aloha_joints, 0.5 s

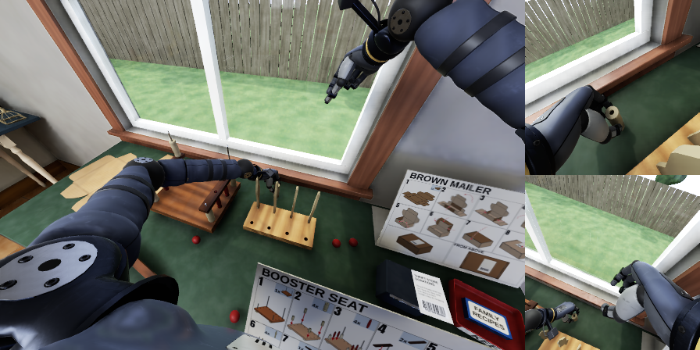R joints 104 11 -75 69 76 -71 61, 646 73 491, -1 38 -92, 99 11 3, 25, tips 15 19 124, 15 74 125, 6 43 74, -10 40 66, -22 39 60. L joints 62 45 -89 77 68 -24 41, 629 194 53, -2 -38 -93, -99 11 -3, 10, tips 15 -28 124, 16 -64 125, 7 -44 69, -10 -40 61, -21 -40 55. Torso joints 727. Base. Head 24 46. Camera 124 34 680, 64 29 -71, 41 -91 0
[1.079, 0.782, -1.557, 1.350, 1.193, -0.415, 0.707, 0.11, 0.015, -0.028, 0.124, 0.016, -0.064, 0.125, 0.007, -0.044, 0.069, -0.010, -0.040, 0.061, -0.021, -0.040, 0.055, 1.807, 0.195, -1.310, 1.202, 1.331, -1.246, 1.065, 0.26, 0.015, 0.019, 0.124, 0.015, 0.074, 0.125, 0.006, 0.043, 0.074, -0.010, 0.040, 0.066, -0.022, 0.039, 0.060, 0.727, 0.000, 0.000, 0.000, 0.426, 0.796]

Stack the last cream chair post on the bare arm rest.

[1.132, 0.834, -1.526, 1.445, 1.192, -0.501, 0.738, 0.00, 0.017, -0.048, 0.118, 0.019, -0.045, 0.119, 0.007, -0.044, 0.064, -0.009, -0.041, 0.058, -0.021, -0.040, 0.052, 1.807, 0.196, -1.310, 1.204, 1.331, -1.247, 1.066, 0.26, 0.015, 0.019, 0.124, 0.015, 0.075, 0.125, 0.006, 0.044, 0.073, -0.010, 0.040, 0.066, -0.021, 0.039, 0.059, 0.727, 0.000, 0.000, 0.000, 0.426, 0.796]
